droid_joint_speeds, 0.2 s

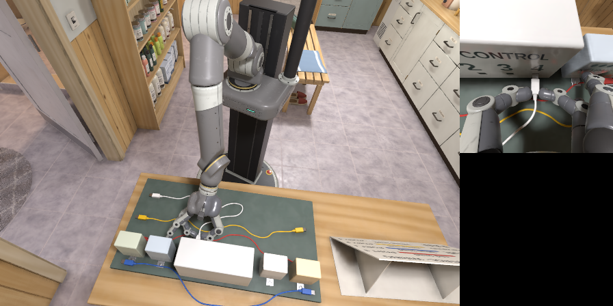R joints -5 46 11 122 24 -30 71, 634 141 57, 59 12 -80, 30 -95 8, 11, tips 0 -20 158, 30 94 176, 0 14 160, -30 95 177. Torso joints 844. Base. Camera 850 355 886, -56 -28 -78, -49 87 4

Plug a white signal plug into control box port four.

[-0.02, 0.01, -0.02, -0.06, 0.01, 0.06, -0.03, 1.00, 0.000, 0.000, 0.000, 0.000, 0.000, 0.000, 0.000, 0.000, 0.000, 0.000, 0.000, 0.000, 0.000, 0.000, 0.000, 0.00]
